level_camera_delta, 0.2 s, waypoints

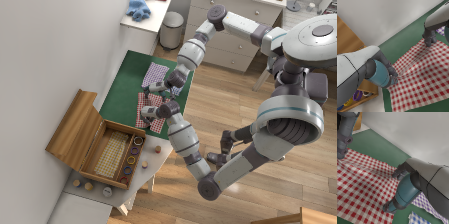R 27 1307 836, -1 100 -1, -97 0 25, 95, tips 22 1 153, 30 115 155, 6 118 154. L -9 1278 656, -1 100 1, 97 1 -24, 0, tips 21 -45 154, 30 -62 155, 6 -60 154. Base. Camera 1328, 8 87 49, 100 -9 0

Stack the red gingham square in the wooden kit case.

R500496500499500499499t500500500i500500500m501498501 L500500500t501487497i499507498m500502499 B500500500
